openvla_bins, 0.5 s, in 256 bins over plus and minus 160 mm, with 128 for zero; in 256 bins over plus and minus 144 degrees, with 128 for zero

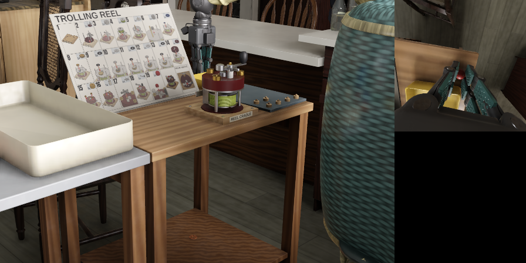R 14 -218 1988, -2 94 33, 81 -18 56, 17. Camera 473, 1 -95 -33

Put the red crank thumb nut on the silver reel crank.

139 84 47 128 123 126 21
